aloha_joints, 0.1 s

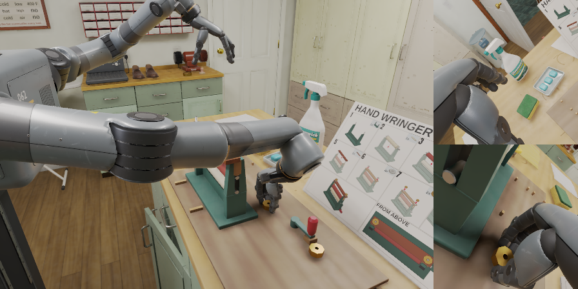R joints 76 33 -78 51 126 -66 -77, 655 -72 27, 0 0 -100, -15 99 0, 27, tips 17 24 124, 25 68 125, 6 67 125, -13 40 66. L joints 62 80 -30 118 77 -89 50, 569 252 367, 0 0 -100, -100 0 0, 96, tips 17 13 122, 29 -106 123, 6 -107 125, -18 -107 121. Torso joints 694. Base. Camera 409 -676 503, 16 89 -42, 98 -18 -2
[1.075, 1.400, -0.527, 2.065, 1.340, -1.556, 0.877, 1.00, 0.017, 0.013, 0.122, 0.029, -0.106, 0.123, 0.006, -0.107, 0.125, -0.018, -0.107, 0.121, 1.332, 0.571, -1.367, 0.896, 2.198, -1.149, -1.350, 0.28, 0.017, 0.024, 0.124, 0.025, 0.068, 0.125, 0.006, 0.067, 0.125, -0.013, 0.040, 0.066, 0.694, 0.000, 0.000, 0.000]

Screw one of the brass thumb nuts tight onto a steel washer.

[1.075, 1.399, -0.527, 2.065, 1.340, -1.556, 0.876, 1.00, 0.017, 0.013, 0.122, 0.029, -0.106, 0.123, 0.006, -0.107, 0.125, -0.018, -0.107, 0.121, 1.332, 0.570, -1.367, 0.894, 2.198, -1.150, -1.350, 0.12, 0.017, 0.025, 0.124, 0.025, 0.066, 0.125, 0.006, 0.065, 0.125, -0.013, 0.040, 0.066, 0.694, 0.000, 0.000, 0.000]
